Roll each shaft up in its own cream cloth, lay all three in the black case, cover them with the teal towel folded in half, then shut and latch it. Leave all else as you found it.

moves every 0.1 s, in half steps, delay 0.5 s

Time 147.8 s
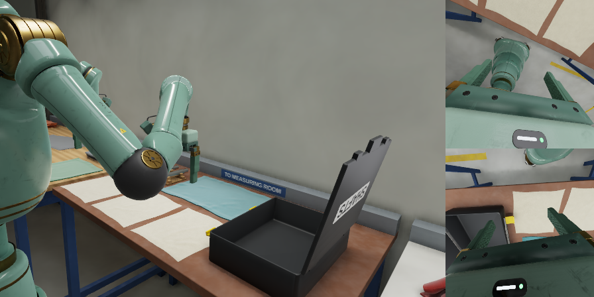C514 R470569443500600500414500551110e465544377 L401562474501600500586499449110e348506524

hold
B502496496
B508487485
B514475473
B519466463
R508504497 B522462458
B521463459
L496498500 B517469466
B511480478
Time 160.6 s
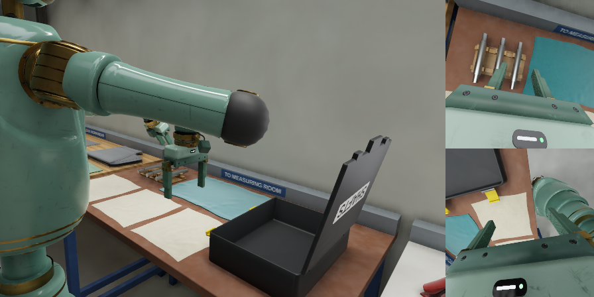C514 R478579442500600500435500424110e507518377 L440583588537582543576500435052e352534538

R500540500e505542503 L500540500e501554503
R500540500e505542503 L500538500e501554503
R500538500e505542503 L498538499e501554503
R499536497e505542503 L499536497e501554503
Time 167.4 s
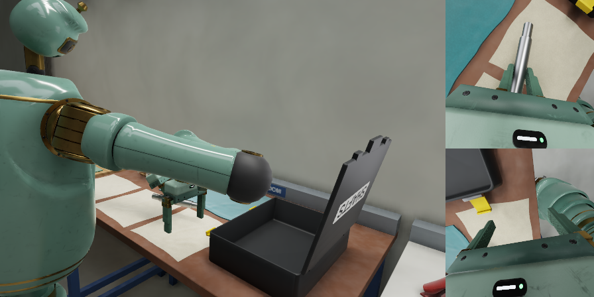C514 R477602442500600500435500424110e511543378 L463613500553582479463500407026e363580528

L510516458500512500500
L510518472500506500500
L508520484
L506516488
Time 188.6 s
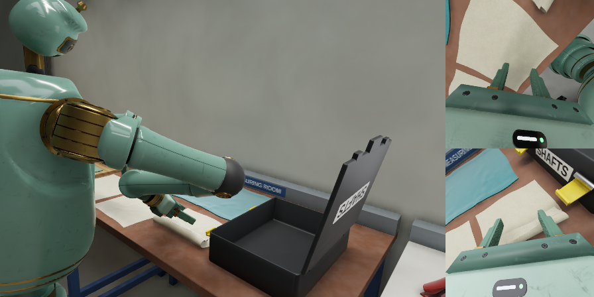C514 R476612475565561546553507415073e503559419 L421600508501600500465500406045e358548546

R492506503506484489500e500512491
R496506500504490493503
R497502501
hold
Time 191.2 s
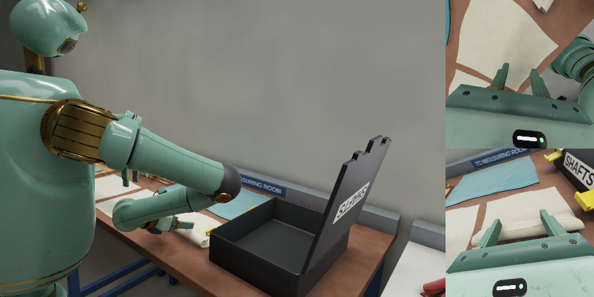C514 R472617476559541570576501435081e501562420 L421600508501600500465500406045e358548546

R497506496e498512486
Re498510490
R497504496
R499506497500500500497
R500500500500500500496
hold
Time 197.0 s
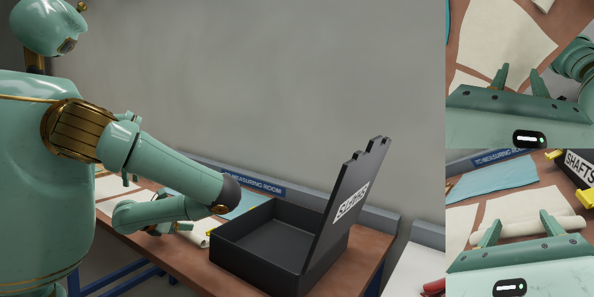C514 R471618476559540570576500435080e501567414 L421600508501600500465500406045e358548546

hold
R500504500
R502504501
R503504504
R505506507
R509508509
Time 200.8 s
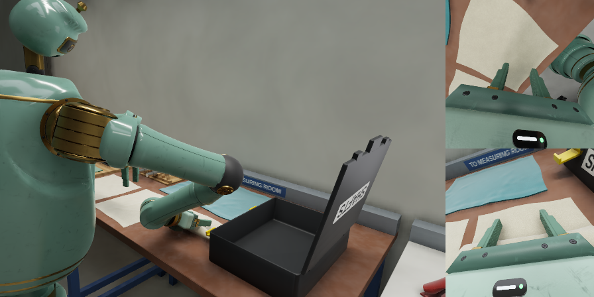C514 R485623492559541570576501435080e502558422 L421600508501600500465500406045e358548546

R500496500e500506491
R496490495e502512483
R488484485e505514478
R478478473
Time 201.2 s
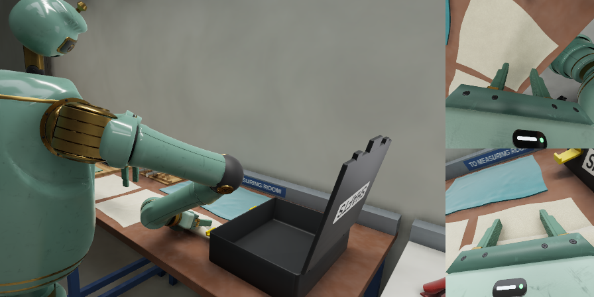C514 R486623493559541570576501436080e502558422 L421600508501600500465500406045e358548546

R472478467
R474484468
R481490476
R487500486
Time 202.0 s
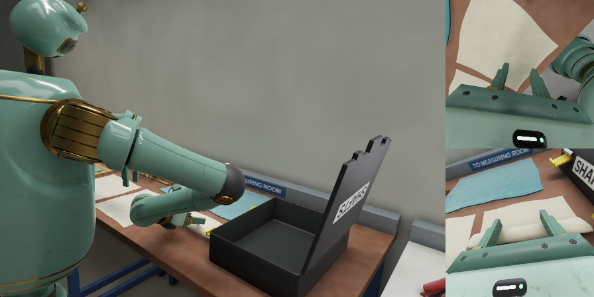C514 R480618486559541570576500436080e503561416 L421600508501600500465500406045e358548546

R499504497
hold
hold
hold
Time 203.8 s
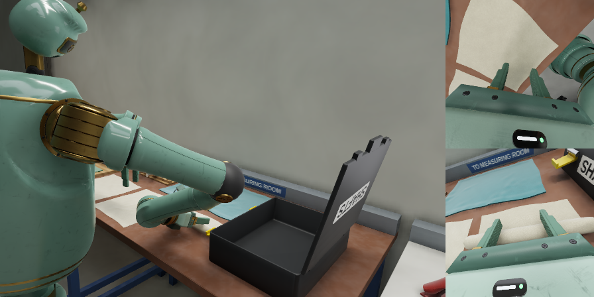C514 R484620491559539570576501435080e503561418 L421600508501600500465500406045e358548546

R516514517
R516514517
R514514516
R514512516
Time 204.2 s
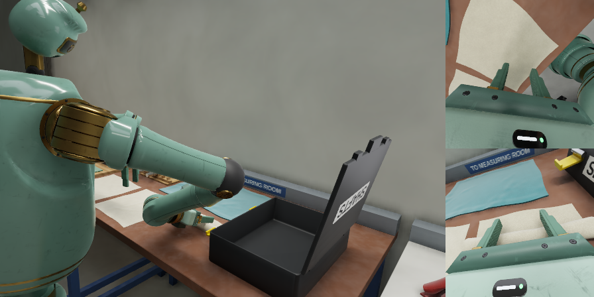C514 R488621495559540570576501435080e503559420 L420600508501600500465500406045e358548546

R511512513
R509510509
hold
hold
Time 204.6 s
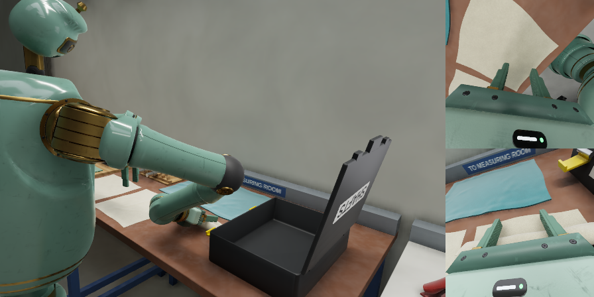C514 R491622499559540570576501435080e503558422 L420600508501600500465500406045e358548546

hold
R500498500
R500496500
R495490493
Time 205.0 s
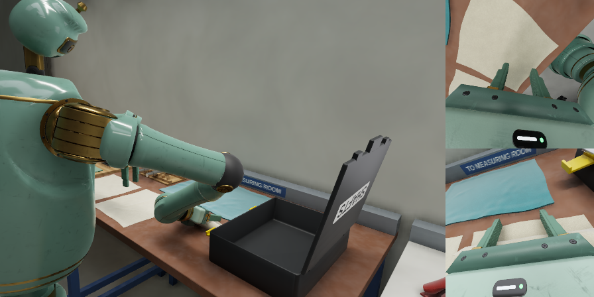C514 R494623502559541570576501435080e502557423 L421600508501600500465500406045e358548546

R486484484
R474478471
R467476463
R471482465
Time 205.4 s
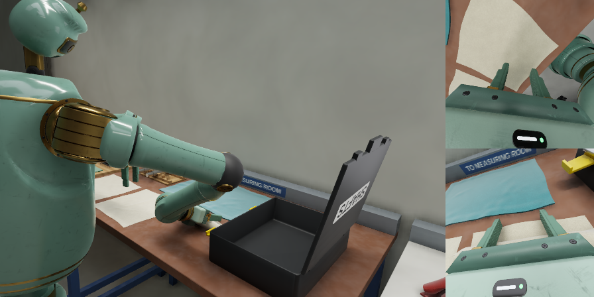C514 R494623503559541570576501435080e502556423 L421600508501600500465500406045e358548546

R478490473
R488500485
R495504493
R497506496
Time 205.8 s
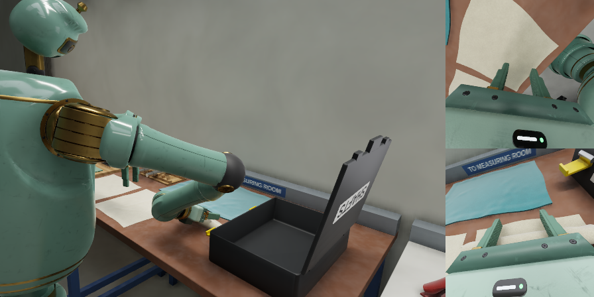C514 R491620499559541570576500436080e503557421 L421600508501600500465500406045e358548546

hold
hold
hold
hold
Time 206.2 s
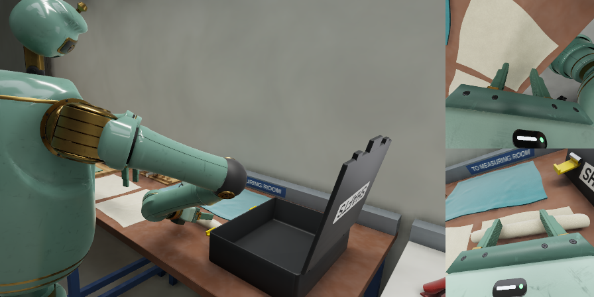C514 R486618494559541570576500435080e504559418 L421600508501600500465500406045e358548546

R498504499
R500506500
R503506504
R507508508
R511510513
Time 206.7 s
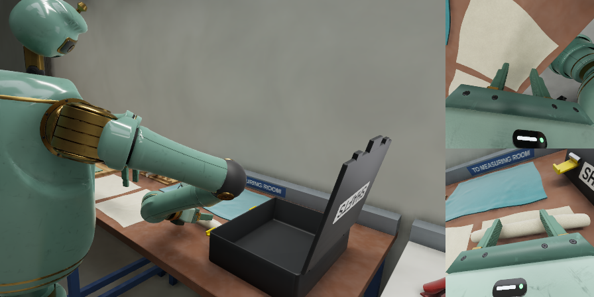C514 R486618493559540570576501435080e504559417 L421600508501600500465500406045e358548546

R514512516
R514512516
R514514516
R514514516
R514514516
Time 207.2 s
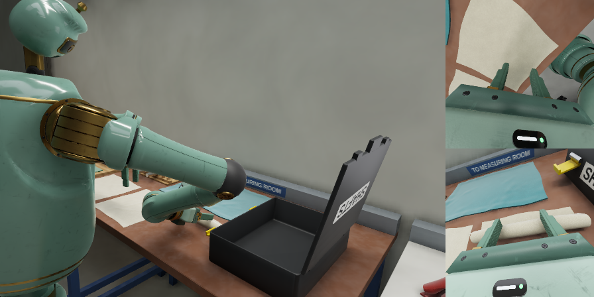C514 R487618494559540570576501435080e504559418 L421600508501600500465500406045e358548546

R516516517
R516516517
R514516516
R516516517
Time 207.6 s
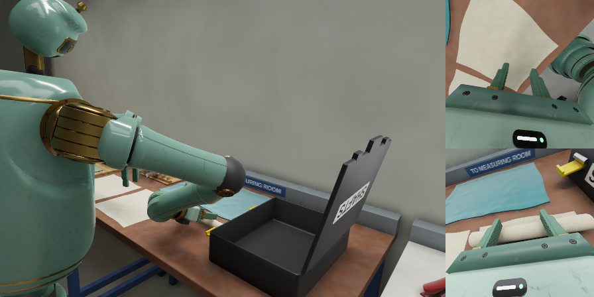C514 R490619498559539570576501435080e503558420 L420600508501600500465500406045e358548546

R516516517
R514514516
R514514516
R512514515
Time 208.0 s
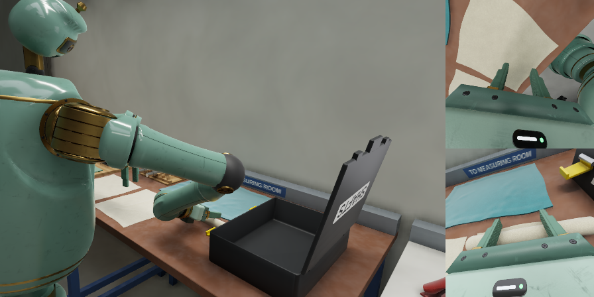C514 R494620502559539570576501435080e503557422 L420600508501600500465500406045e358548546

R510512512
R505510507
hold
hold
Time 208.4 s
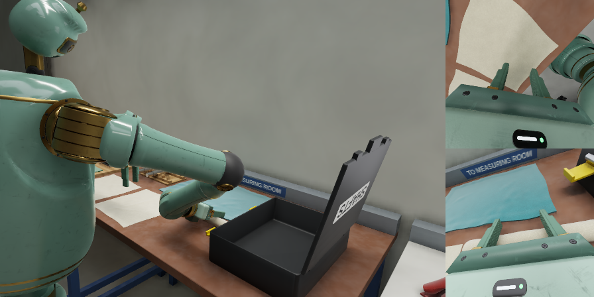C514 R497621506559540570576501435080e503556424 L420600508501600500465500406045e358548546

hold
R498506499 L504500505501496498500
R500502500 L511500510502494496500
R500498500 L522502518501488494500
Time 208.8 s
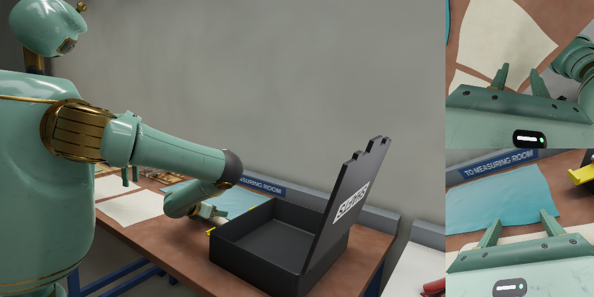C514 R499622509559540570576501435080e502555425 L420600508501600500465500406045e358548546

R502490501498500499497 L531502523503482490500
R500480500 L538504531504478488500
R497472496500502500500 L542504535505476487500
R493470487499504502500 L544504536504474484500
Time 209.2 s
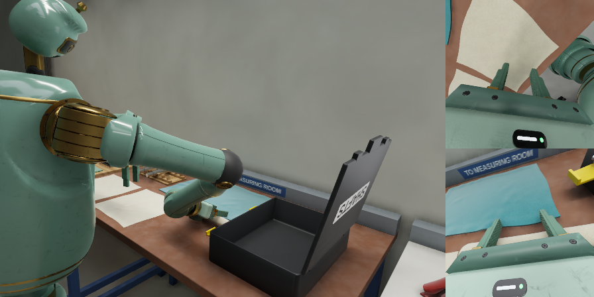C514 R499622509559540570576500435080e502555425 L421600509501600500467501406045e358548546

R490470481500506504496 L545502535504472484503
R489474474500510509500 L544502536504472484500
R490480468500516513500 L544504536506474485500
R488488462497520519500e506500485 L546504537506474485500
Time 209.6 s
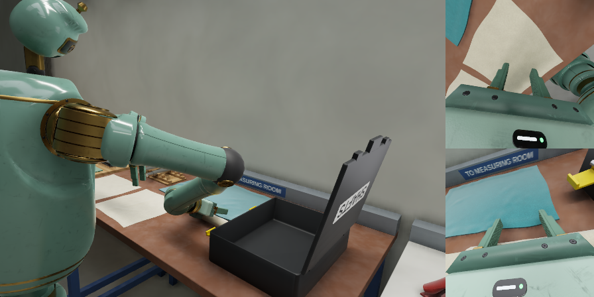C514 R499619509559541570576500435077e503554425 L428601515508600503480504402045e359549546

R488494458498524521495e505504487 L546502537506474485500
R487496455499528524500 L545502539504474484500
R488500453499528524500 L543504538504474484500
R489498456497528523500 L543502538506472485500
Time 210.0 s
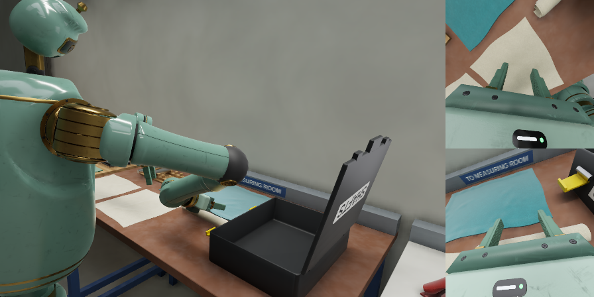C514 R498613505561544566572503431073e505552422 L438601522517598507500508400048e360551545

R487498455496528525495 L543502538506472485500
R487498455498528526500 L544502536504474484500
R487498455499528524500 L543502538506474485500
R485498454497528523500 L543502538506472485500
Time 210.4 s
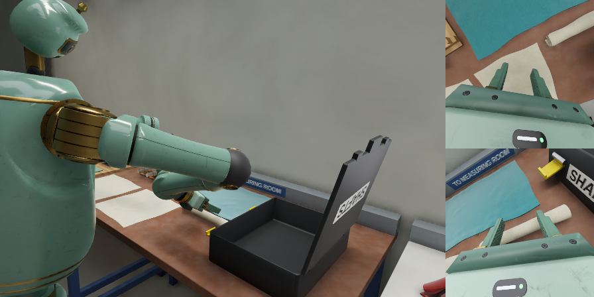C514 R495612496563555554558513419068e506553418 L447602531525596514520509402048e363554543

R487498455497528523495 L544502536506474485500
R485498454498528526500 L543502538504474484500
R485498454498528526500 L543500538504472484500
R485496454496528525500 L543500538506472485500
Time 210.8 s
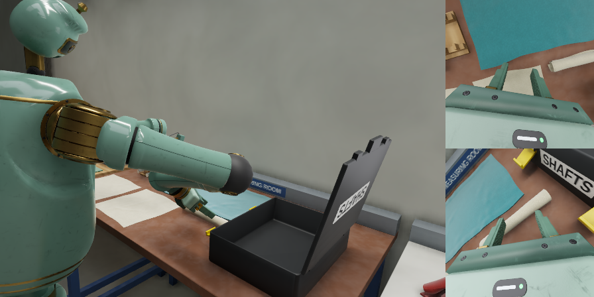C514 R493612486561567541537521410063e507555414 L456603539531592522540509409048e368556541

R485496454496528525495 L542500537506474485503
R484498456496528525500 L537500533505478487500
R482496457499528524500 L531500527504480488500
R482496457499528524500 L523500521505486491500
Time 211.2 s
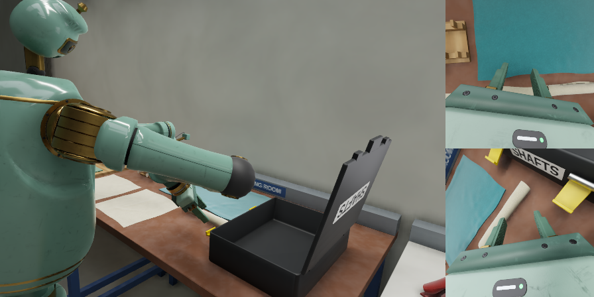C514 R490611477555579528515524404058e508555410 L466604547535588531558506419048e374557538

R483496455496528525495 L516498513504490493500
R484494456496528525500 L509498505
R482494457498528526500
R482494457499528524500
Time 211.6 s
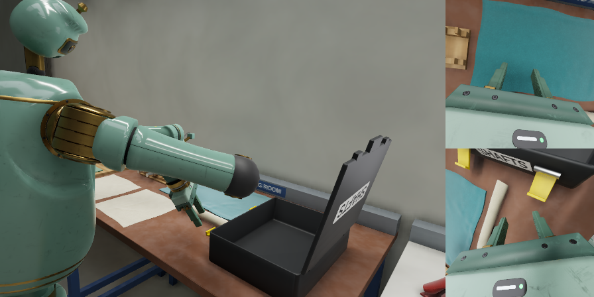C514 R487611467544588516491523403053e509553405 L474604554536584540572502430051e381558535

R482496457496526525495 L498498499
R482494457496526525500
R481494459496526525500
R484494462498524521500
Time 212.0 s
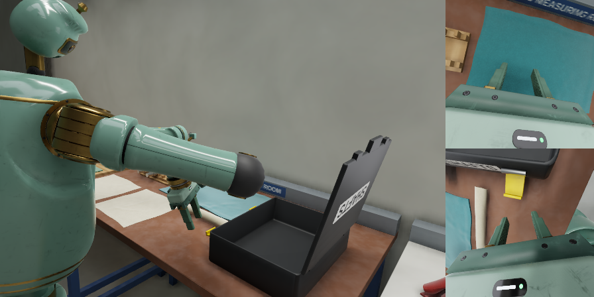C514 R483610458530595508468518407048e511550399 L477604557537582544576500435051e384558532

R486496470500520518497
R490496477500516513500
R492498485497510510500
R497498494
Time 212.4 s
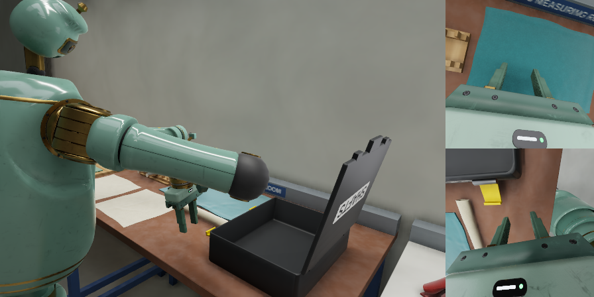C514 R479609449513599502448508415043e512547389 L477604557537582544576500435051e384558532

hold
hold
hold
B500503500
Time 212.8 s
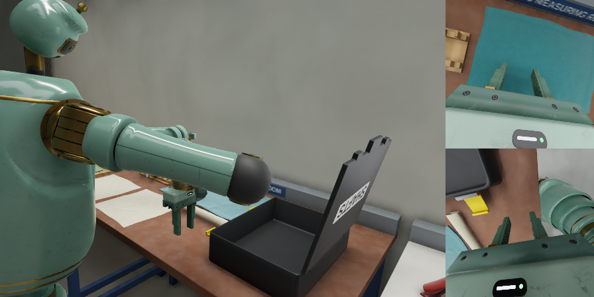C514 R477608443502600500436501423040e511545381 L477604557537582544576500435051e384558532

B500510500
B500521500
B500533500
B500544500
B500551501
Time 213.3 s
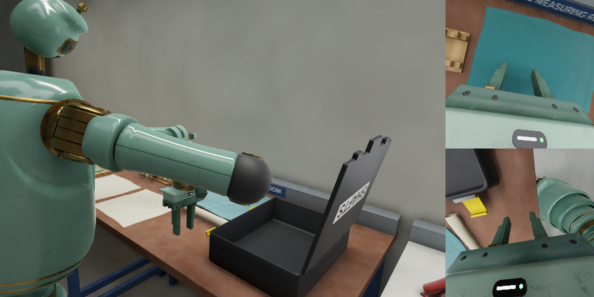C514 R476608443500600499435499424040e511545380 L477604557537582544576500435051e384558532

B500556501
B500561500
B500562500
B500561501
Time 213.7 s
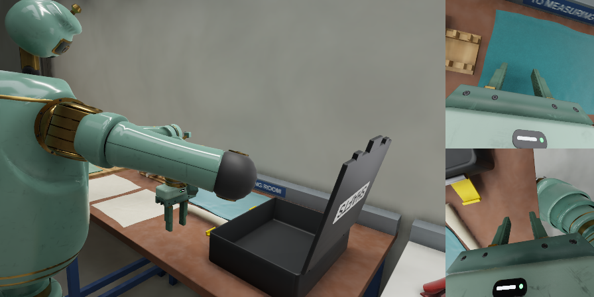C514 R469608450500600499435500424040e505545386 L469604564537582544576501435051e378558538

B500557501
B500551500
B500543500
B500533500
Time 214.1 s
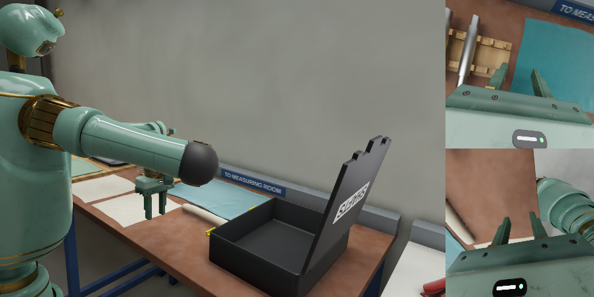C514 R450608466500600499436499424040e487545401 L450604580537582544576500435051e360558553

B500522500
R502500496502500501500 B500510500
R502500496
hold
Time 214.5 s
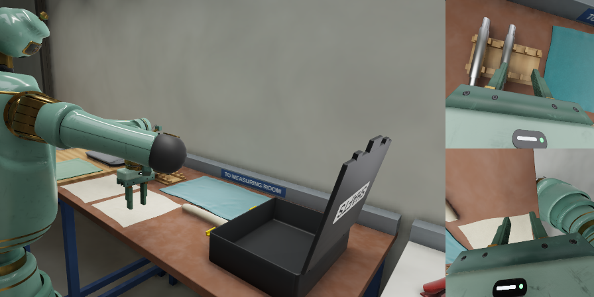C514 R432608481500600499436499423040e469545417 L432604595537582544576500435051e341558568

hold
hold
hold
hold
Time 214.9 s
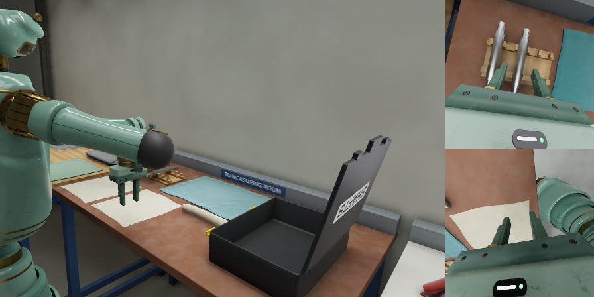C514 R426608486500600499436500423040e461545423 L426604600537582544576500435051e333558575

L502504501
L503512506500500500497
L508522511
L511528513500500500497
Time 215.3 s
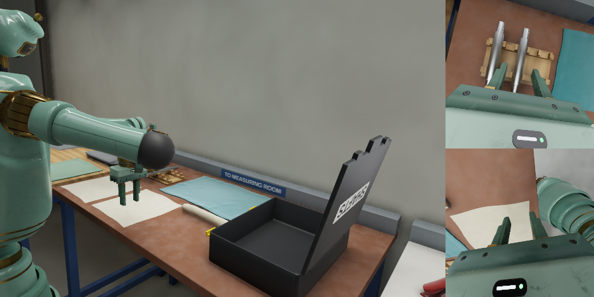C514 R426608486500600500436500423040e461545423 L426604600537582544576500435051e334558575

L513534514
L513538514
L511536513
L509530509501500498495
